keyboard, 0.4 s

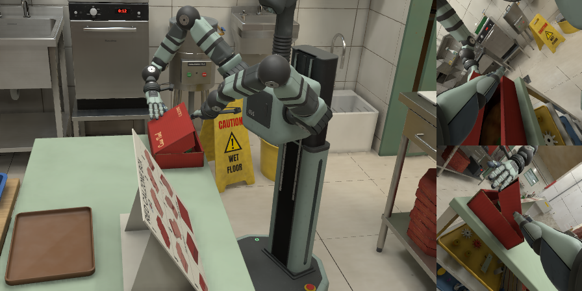R -195 776 1777, 6 95 -30, 19 -31 -93, 29, tips 47 87 63, 22 126 72, 5 131 83, -15 122 82. L -15 757 1655, -4 99 10, 47 11 -87, 24, tips 47 -87 63, 22 -121 81, 4 -126 89, -15 -121 83. Base. Camera 1674, 2 44 90, 100 -5 0

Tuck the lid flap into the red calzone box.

R> a2 f8 s1 x15 index 1 -2 1 middle 0 1 -1 L> d5 f11 w1 x1 middle 0 2 2 ring 0 -1 -2
